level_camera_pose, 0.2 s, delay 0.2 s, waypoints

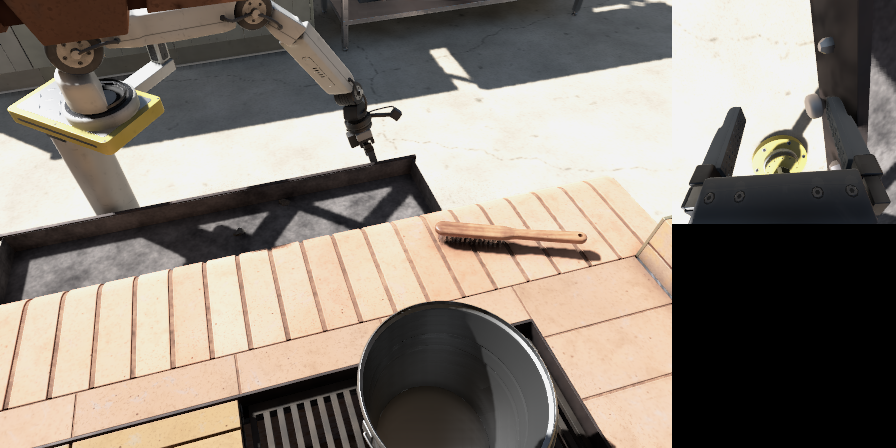R 75 847 986, 32 93 -18, 18 -25 -95, 68. Camera 879, -2 75 66, 100 2 0
R519712496532593482518475405068

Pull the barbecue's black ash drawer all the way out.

R517714502531594487520480404068
